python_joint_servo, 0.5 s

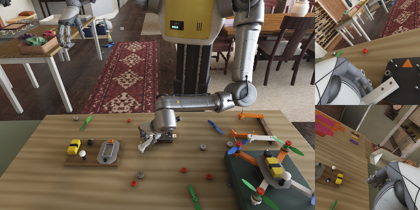R joints 34 146 -83 142 -7 1 112, 329 -484 1250, 0 0 -100, 100 0 0, 104, tips 9 -10 133, 25 112 135, 7 113 135, -11 113 131. L joints 28 13 -50 90 63 -75 -59, 461 -64 857, -1 -4 -100, 40 91 -4, 18, tips 16 -33 133, 25 -67 135, 7 -67 135, -11 -47 60. Torso joints 917. Base. Camera 1029 220 1532, -74 -31 -59, -37 93 -3
right.servo_j([0.595, 2.554, -1.450, 2.470, -0.121, 0.020, 1.955])
right.gripper.move(0.104)
right.move_thumb(0.009, -0.010, 0.133)
right.move_index(0.025, 0.112, 0.135)
right.move_middle(0.007, 0.113, 0.135)
right.move_ring(-0.011, 0.113, 0.131)
left.servo_j([0.494, 0.218, -0.871, 1.570, 1.093, -1.305, -1.035])
left.gripper.move(0.018)
left.move_thumb(0.016, -0.033, 0.133)
left.move_index(0.025, -0.067, 0.135)
left.move_middle(0.007, -0.067, 0.135)
left.move_ring(-0.011, -0.047, 0.060)
torso.move(0.917)
base.move(0.000, 0.000, 0.000)

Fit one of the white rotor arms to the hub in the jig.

right.servo_j([0.596, 2.555, -1.452, 2.471, -0.122, 0.020, 1.955])
left.servo_j([0.496, 0.224, -0.868, 1.589, 1.094, -1.316, -1.021])
left.gripper.move(0.033)
left.move_thumb(0.015, -0.026, 0.134)
left.move_index(0.025, -0.075, 0.135)
left.move_middle(0.007, -0.075, 0.135)
left.move_ring(-0.011, -0.046, 0.067)
